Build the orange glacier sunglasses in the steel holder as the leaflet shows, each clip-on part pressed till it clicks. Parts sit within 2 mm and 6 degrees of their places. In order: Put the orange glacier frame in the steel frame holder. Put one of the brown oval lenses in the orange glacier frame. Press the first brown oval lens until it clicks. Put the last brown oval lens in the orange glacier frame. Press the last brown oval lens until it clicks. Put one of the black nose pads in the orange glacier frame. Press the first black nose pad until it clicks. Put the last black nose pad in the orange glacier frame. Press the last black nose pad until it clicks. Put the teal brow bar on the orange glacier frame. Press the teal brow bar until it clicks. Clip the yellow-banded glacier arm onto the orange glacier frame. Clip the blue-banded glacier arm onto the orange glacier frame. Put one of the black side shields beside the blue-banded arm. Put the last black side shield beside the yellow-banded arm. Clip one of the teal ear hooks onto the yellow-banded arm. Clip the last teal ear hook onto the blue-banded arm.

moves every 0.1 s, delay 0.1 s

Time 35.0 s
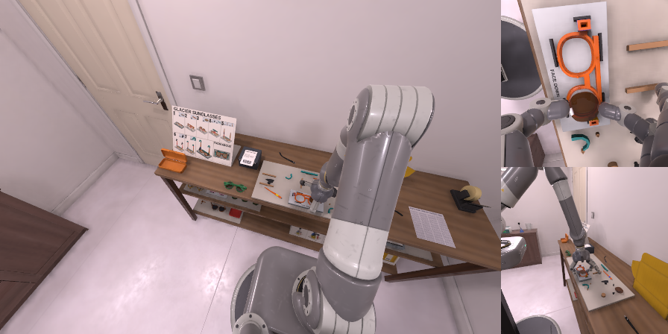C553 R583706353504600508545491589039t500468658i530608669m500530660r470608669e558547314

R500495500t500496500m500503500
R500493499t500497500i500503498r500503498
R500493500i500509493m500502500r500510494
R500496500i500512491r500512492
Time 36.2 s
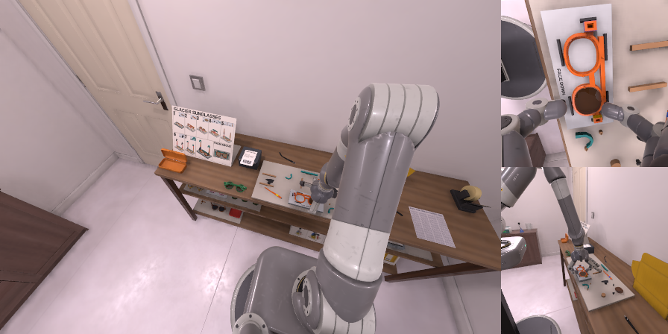C553 R581705351504600508545491589047t500464658i530624657m500534660r470621660e557545313

R494502489499500501500
R497504492
R499507497
R499509500
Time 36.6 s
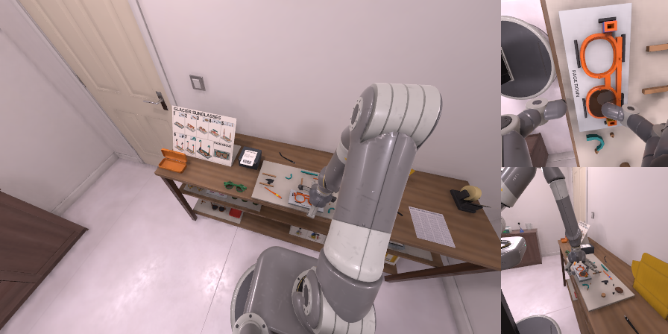C553 R579707347503600507545493589047t500464658i530624657m500534660r470623658e558545313

R500509500
R499511499
R499510499
R499509498m500502505
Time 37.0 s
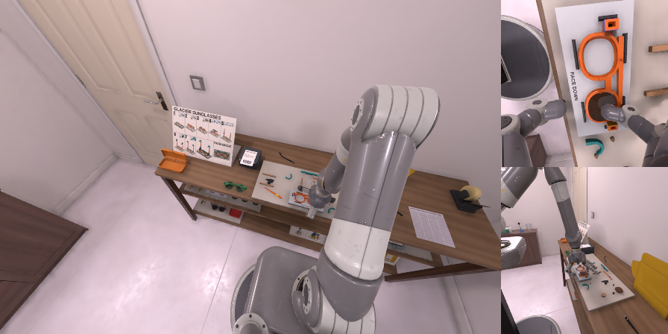C553 R580709348504600508545491589045t500464658i530624657m500533656r470623658e560547315

Rm500503507
R499507497m500504508
R499501497m500504509
R499494497m500505509
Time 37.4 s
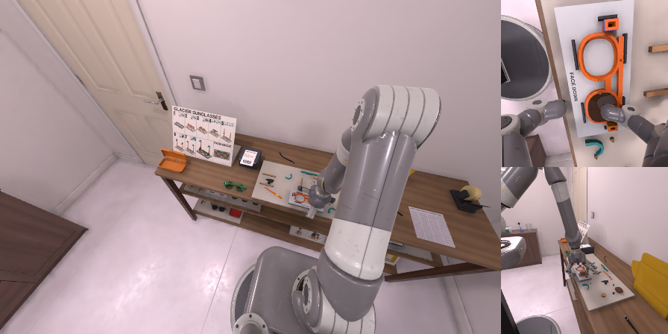C553 R580709348504600508545491589046t500464658i530624657m500533656r470623658e560547315

R499490498m500505508
R500489500
R500493500m500499498
Rm500497495
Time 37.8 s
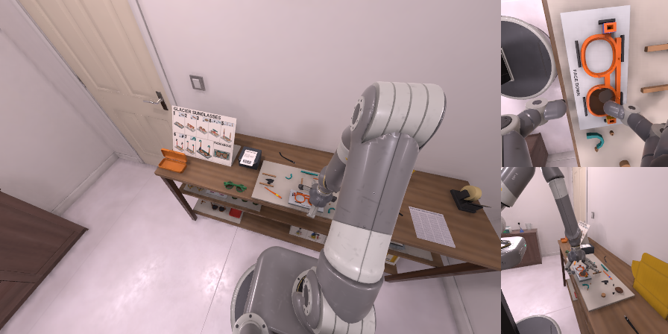C553 R579705347503600507545492589051t500464658i530624657m500538665r470623658e558544311

Rm500497495
hold
R501498501
R508490504500497500500e495496495
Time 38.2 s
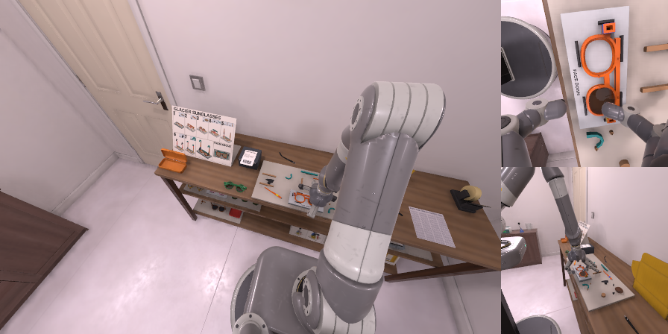C553 R579705347503600507545493589047t500464658i530624657m500534660r470623658e557544311

R518482508499492500500e498493491
R530480513499488500500
R543483518499486500500
R551489522499484500500
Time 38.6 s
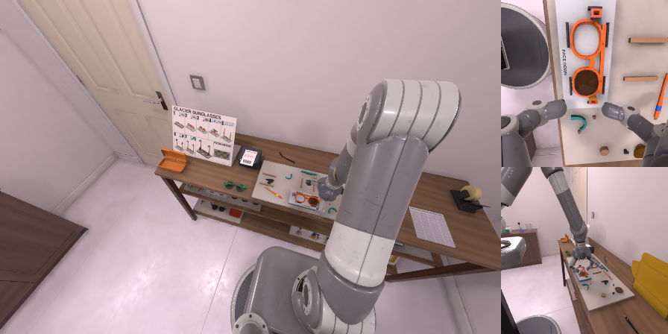C553 R590697351502600506532493595047t500463658i530624657m500534660r470623658e558542308

R554495523499484500500
R554501523499484500500
R554505523499484500500
R553509523500484500500
